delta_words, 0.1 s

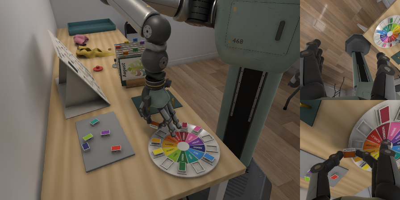R 3 455 536, -1 100 0, 87 1 -49, 27, tips 0 -24 145, 23 79 146, 0 20 147, -23 78 145. L 342 196 304, 0 100 0, -83 0 56, 126, tips 0 76 145, 23 -74 147, 0 -74 147, -23 -74 147. Base. Camera 515, -2 56 83, 100 3 0

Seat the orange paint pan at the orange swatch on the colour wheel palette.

R right 16 down 10 near 6 cw 8 close 15t500507498i500509494m500490497r500500500 L right 0 tipaway 0 B500500500
